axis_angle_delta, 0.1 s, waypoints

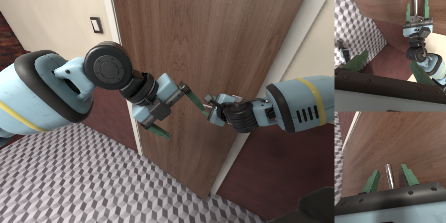R 583 -332 1027, 90 -9 -43, 34 -46 82, 57. L 418 -133 1127, -5 -67 -74, -3 -74 67, 110. Camera 185 -25 1353, 76 -22 -61, -28 -96 0

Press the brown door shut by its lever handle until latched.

right position: 1.0 -1.4 -1.1; rotation: 0.02 -0.04 1.00 0.5; gripper: 0.0
left position: 0.0 0.0 0.0; rotation: 0.97 0.17 0.19 0.2
